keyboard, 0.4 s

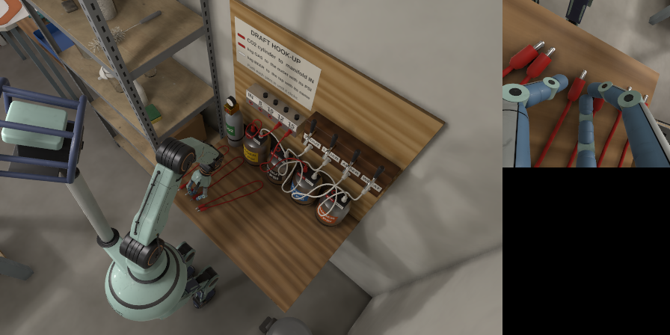R -278 1404 648, -44 84 -32, -66 -6 75, 20, tips 0 -34 146, 9 5 147, -9 5 147. Base. Camera 1444, 0 87 49, 100 0 0

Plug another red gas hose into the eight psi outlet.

> a3 f8 w5 x1
